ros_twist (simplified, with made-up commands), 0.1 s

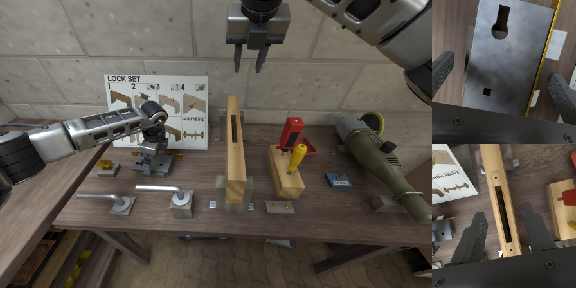R 547 -61 1201, 41 -1 -91, -1 -100 0, 41. L 518 250 874, 1 26 -97, 100 -5 0, 110. Base. Head 2 44. Camera 122 3 1342, 72 2 -69, 3 -100 0

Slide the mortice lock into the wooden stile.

right_twist: {linear: {x: 0.000, y: 0.000, z: 0.000}, angular: {x: 0.00, y: 0.00, z: 0.00}}
right_gripper: {position: 0.041}
left_twist: {linear: {x: 0.000, y: 0.010, z: -0.033}, angular: {x: 0.00, y: 0.00, z: 0.00}}
left_gripper: {position: 0.110}
cmd_vel: {linear: {x: 0.000, y: 0.000}, angular: {z: 0.00}}
head: {pan: 0.00, tilt: 0.00}
